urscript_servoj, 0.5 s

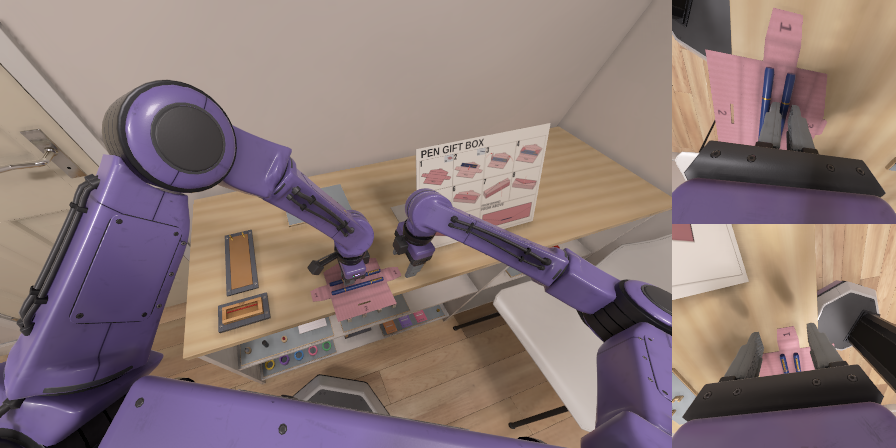R joints 70 41 100 105 -69 -111 -16, 473 -128 832, 0 0 -100, -90 -43 0, 62. L joints 128 -7 34 105 -32 -39 9, 420 19 802, 1 0 -100, 91 42 1, 14. Torso joints 703. Base. Head 8 52. Camera 125 10 1412, 61 9 -79, 14 -99 0
servoj([1.2260, 0.7120, 1.7457, 1.8392, -1.2067, -1.9324, -0.2824]) # right
rq_move(87) # right
servoj([2.2397, -0.1236, 0.5868, 1.8273, -0.5605, -0.6861, 0.1600]) # left
rq_move(216) # left
set_torso([0.703])
set_base([0.000, 0.000, 0.0000])
set_head([0.1389, 0.9074])

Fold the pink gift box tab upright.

servoj([1.2267, 0.7138, 1.7454, 1.8439, -1.2068, -1.9327, -0.2794]) # right
servoj([2.1590, -0.1303, 0.5855, 1.6800, -0.5194, -0.7666, 0.1145]) # left
set_base([0.000, 0.000, 0.0004])
